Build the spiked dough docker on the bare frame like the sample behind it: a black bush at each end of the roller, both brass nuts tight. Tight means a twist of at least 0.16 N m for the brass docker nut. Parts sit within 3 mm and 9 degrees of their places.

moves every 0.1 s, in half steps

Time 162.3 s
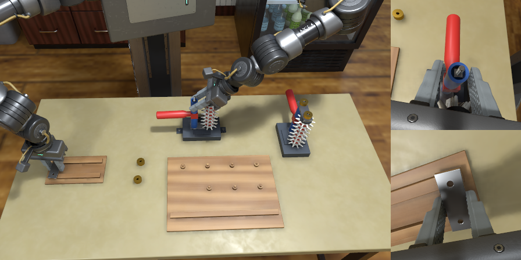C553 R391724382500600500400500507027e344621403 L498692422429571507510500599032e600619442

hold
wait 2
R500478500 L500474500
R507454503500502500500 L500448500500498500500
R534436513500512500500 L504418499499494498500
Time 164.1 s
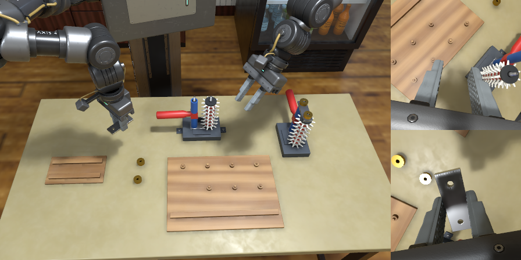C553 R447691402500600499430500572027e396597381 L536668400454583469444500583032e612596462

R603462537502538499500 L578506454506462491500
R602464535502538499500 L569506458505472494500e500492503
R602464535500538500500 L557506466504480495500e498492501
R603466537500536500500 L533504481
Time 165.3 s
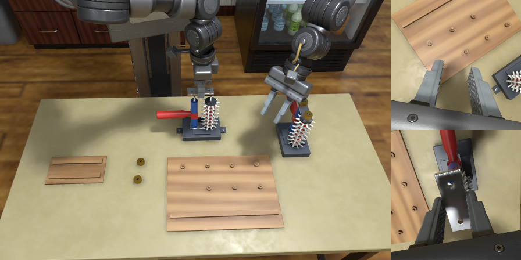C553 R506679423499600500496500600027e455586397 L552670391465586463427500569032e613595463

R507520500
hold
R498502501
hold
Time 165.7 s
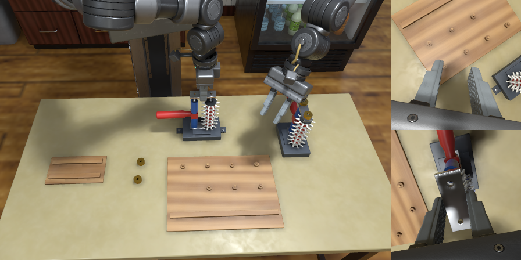C553 R507682423500600500497500600027e457588397 L551670390465586463427500569032e613595463

hold
hold
R497504500
R497510500
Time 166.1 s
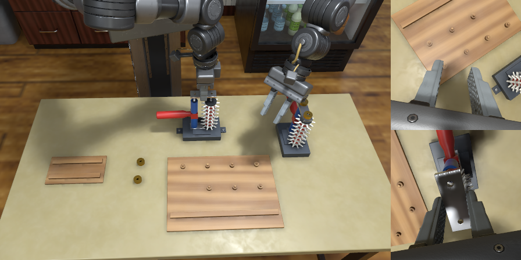C553 R507682423500600500497500600027e457588397 L551670390465586463427500569032e613595463

R498512501500498500500
R500510500
R500506500
hold
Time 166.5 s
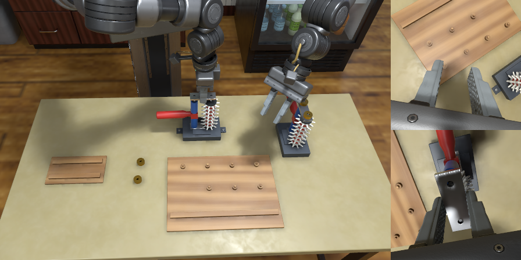C553 R507684423500600500496500600027e457590396 L551670390465586463427500569032e613595463

hold
hold
R500514500
R500526500500500500515
R500522500500500500510
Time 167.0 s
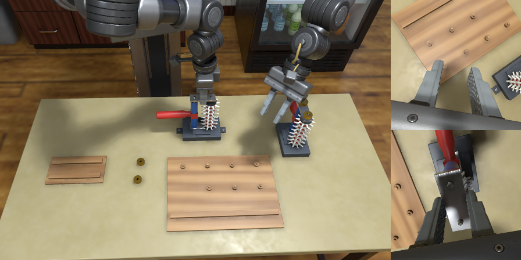C553 R507687423500600500496500600027e458592396 L551670390465586463427500569032e613595463

R500508500
L500498500
hold
hold
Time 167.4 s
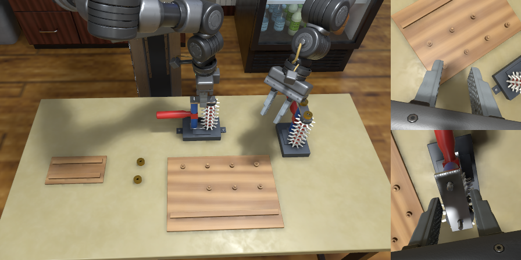C553 R507688423500600500496500600037e458592396 L551670390465586463427500569032e613595463

hold
hold
R497476500500498500500
R492454496500492500500
R476446483500480500500
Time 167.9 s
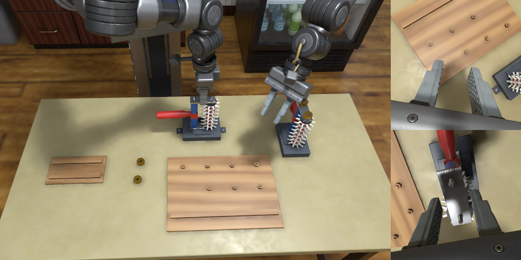C553 R506683422500600500494500600037e457589396 L552670390465586463427500569032e613595463

R456456470500468500500
R441478459500462500500e435468478
R433500454500460500500
R433514454500460500500
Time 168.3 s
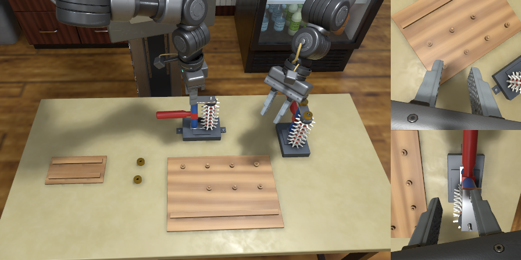C553 R496678415500600500470500595037e445583392 L551670390465586463427500569032e613595463

R433522454501458502500
R434528456501458502500
R437532457500460500500
R437536457500460500500
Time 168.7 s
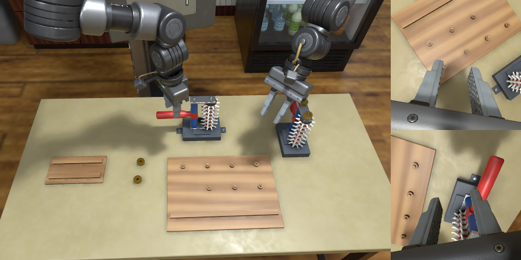C553 R483684406500600500444500583037e431586386 L552670390465586463427500569032e613595463

R438538458500460500500e444520481
R439542460498460501500
R442544460498460501500
R446550462500460500500
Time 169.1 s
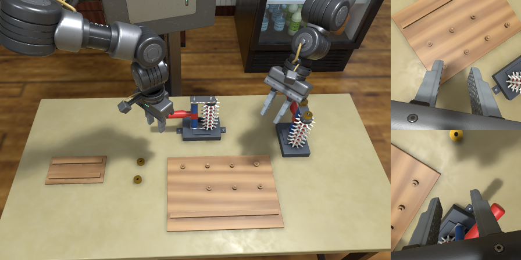C553 R470692398500600500423500564037e420591382 L551670390465586463427500569032e613595463

R447554464500458500500
R452562468500458500500
R460564472499460498500
R467572477499460498500e481548491
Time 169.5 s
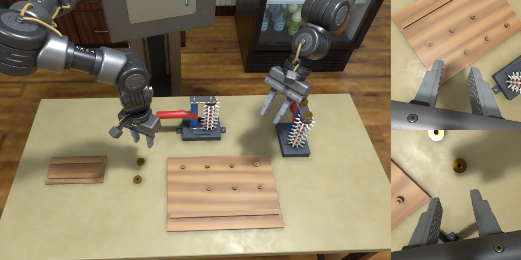C553 R461704391500600501408500539037e411601379 L551670390465586463427500569032e613595463

R476574483500462500500e489550491
R485570489498470501500e497560492
R492558496498480501500e490564493
R497536500499490498500
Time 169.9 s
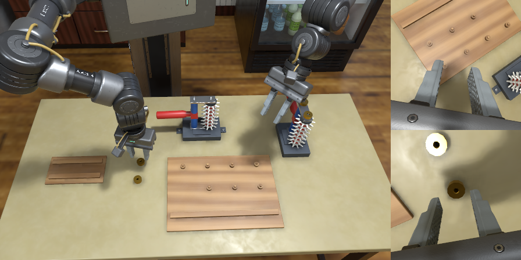C553 R457718389499600500402499518037e410612378 L552670390465586463427500569032e613595463

R500514500499496498500
hold
hold
hold
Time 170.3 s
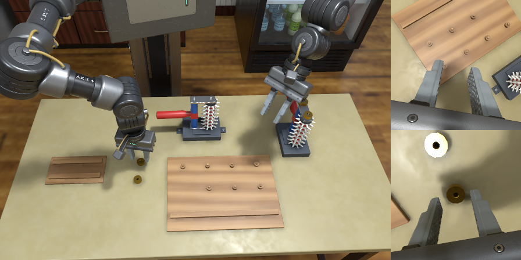C553 R457720389500600500401500516037e409614377 L551670390465586463427500569032e613595463

R500514500
R500528500
R498532501
R500526500
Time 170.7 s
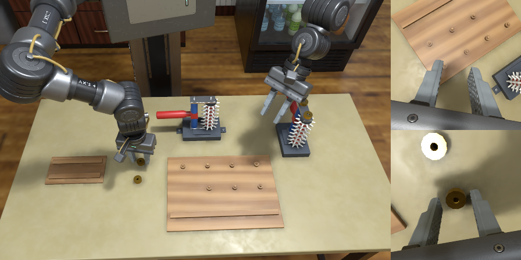C553 R457724389500600500401500516037e409618377 L551670390465586463427500569032e613595463

R500516500
hold
hold
R500500500500500500463
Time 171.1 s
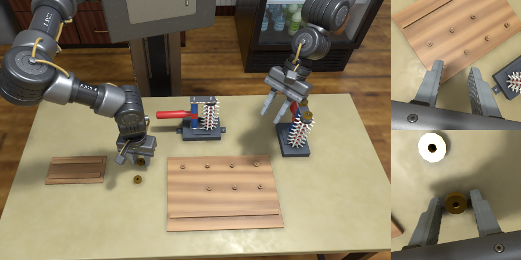C553 R457726389500600500401500516037e410620377 L551670390465586463427500569032e613595463

R500500500
hold
hold
hold
hold
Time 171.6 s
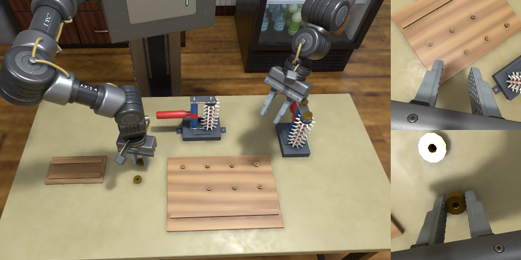C553 R457726389500600500401500516025e410620377 L551670390465586463427500569032e613595463

R500476500
R501454502500498500500
R506434505500488500500
R511428512501476502500
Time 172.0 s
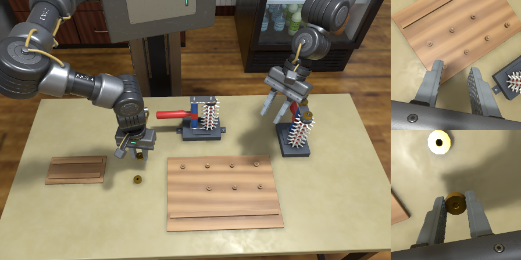C553 R458717389500600500401500511025e409614377 L551670390465586463427500569032e613595463

R522428516500468500500
R528436522500464500500e529442509
R535440529500462500500
R539444531501462502500
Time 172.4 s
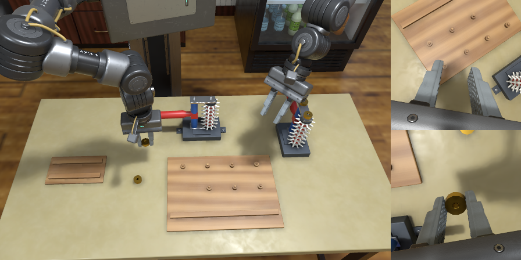C553 R464704394500600499401500486025e414602379 L551670390465586463427500569032e613595463

R542448534501462502500
R544452535502462499500
R547454535502462499500
R550456538500462500500
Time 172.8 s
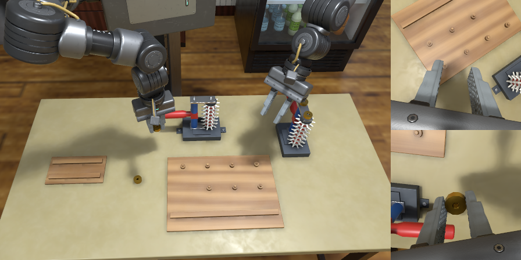C553 R473694401500600500408500460025e422594382 L551670390465586463427500569032e613595463

R550458538500462500500
R549460541500462500500
R551462540500462500500
R551464540500462500500e553464529
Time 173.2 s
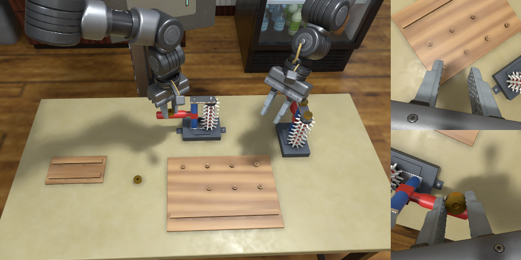C553 R483686409500600500422500437025e433588386 L551670390465586463427500569032e613595463

R551464540500462500500
R552464542500462500500
R553466543502462499500
R554472540502464499500
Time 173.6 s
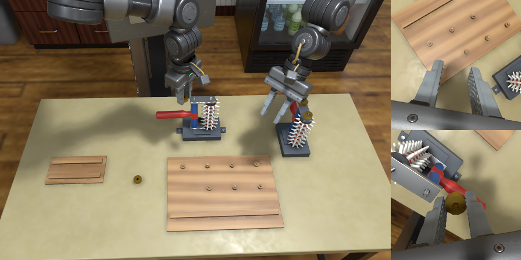C553 R494679417500600500442500419025e443581393 L552670390465586463427500569032e613595463

R547488535500470500500
R539504531500478500500
R524512520
R509512509
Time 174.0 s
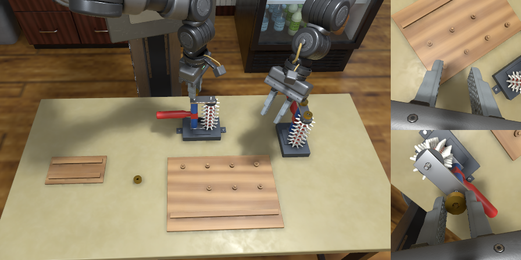C553 R501680423500600500453500412025e452581397 L552670390465586463427500569032e613595463

hold
hold
R499500498
R500500500500498500500
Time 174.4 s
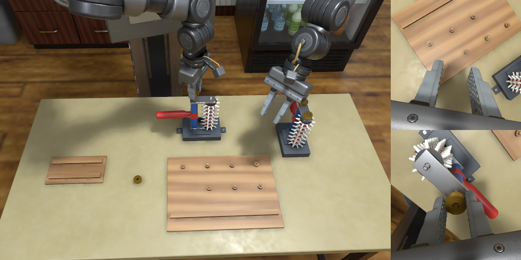C553 R500680422500600500453500412025e452582397 L551670390465586463427500569032e613595463

hold
hold
R499502498
R497504500
R497506500
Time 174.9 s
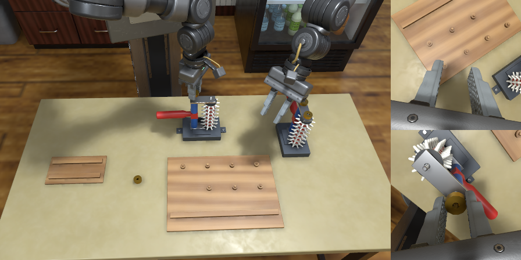C553 R500681422500600500453500412025e452582396 L551670390465586463427500569032e613595463

R500506500
R500508500
R500510500
hold
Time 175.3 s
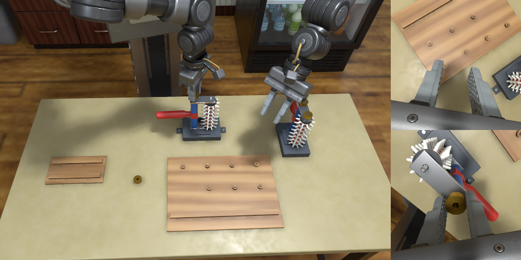C553 R500683422500600500453500412025e453584396 L552670390465586463427500569032e613595463

hold
hold
R500504500
R500510500500508500500
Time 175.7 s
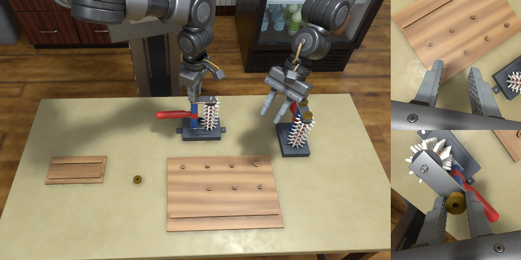C553 R500683422500600500453500412025e453584396 L551670390465586463427500569032e613595463

R500508500500544500500
R500504500500584500500e502510496
R500500500500606500500
R500500500500612500500
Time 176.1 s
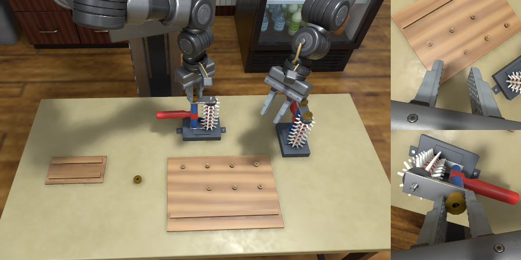C553 R500684422500600500413500451025e453586395 L551670390465586463427500569032e613595463

R500500500500612500500
R500500500500612500500
R500500500500612500500e499512496
R500502500500612500500
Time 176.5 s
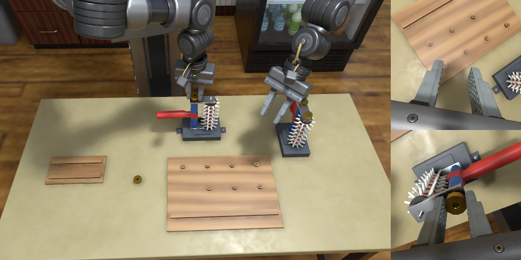C553 R500684422500600500404500527025e453590393 L551670390465586463427500569032e613595463

R500502500500612500500
R500502500500612500500
R500502500500612500500e500490503
R500502500500612500500
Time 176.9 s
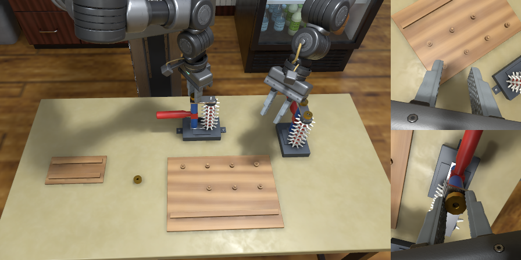C553 R500684422500600500452500587025e452591393 L551670390465586463427500569032e613595463

R500502500500610500500e501498502
R499502498500610500500
R500502500500612500500
R500502500500606500500
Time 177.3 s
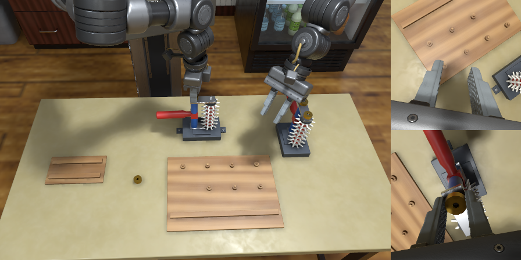C553 R500684422500600500527500596025e452593392 L551670390465586463427500569032e613595463

R500502500500568500500
R500502500500528500500
hold
hold
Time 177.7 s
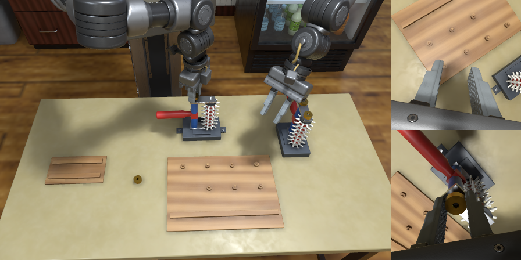C553 R500684422500600500546500589025e452594392 L551670390465586463427500569032e613595463

R500502500500492500514
R498500501500478500508e500492503
R498500501500444500500
R498500501500410500500
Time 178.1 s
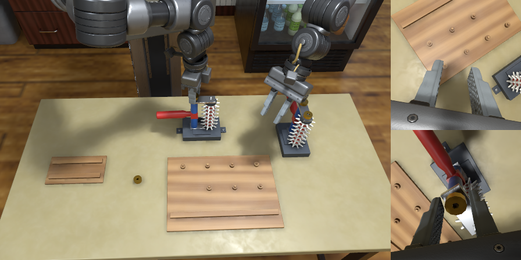C553 R500684422500600500522500598033e452593392 L552670390465586463427500569032e613595463

R499500498500392500500e502484506
R500500500500390500500
R500500500500390500500
R498500501500388500500e501482509
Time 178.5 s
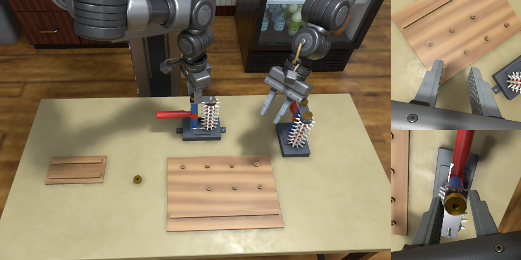C553 R500685422500600500447500585033e453590393 L552670390465586463427500569032e613595463

R500498500500390500500
R500498500500390500500
R500500500500390500500
R500500500500390500500e504482509
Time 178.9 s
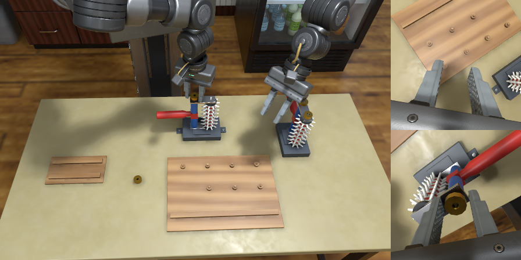C553 R500684422500600500403500524033e453587395 L551670390465586463427500569032e613595463

R500500500500388500500
R500500500500388500500
R500500500500390500500
R500500500500390500500e503480510
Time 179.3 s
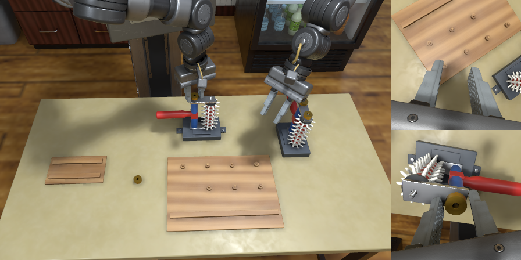C553 R500684422500600500414500450033e454584396 L551670390465586463427500569032e613595463

R500500500500390500500
R500498500500388500500
R498498501502388499500
R500498500502388499500e501482512
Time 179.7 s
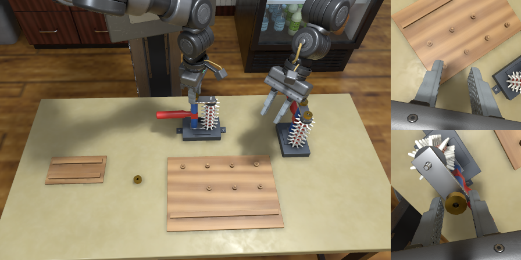C553 R500684422500600500474500403033e454581398 L552670390465586463427500569032e613595463

R500500500500388500500
R500500500500390500500
R498500501500390500500
R500500500500390500500e504482512
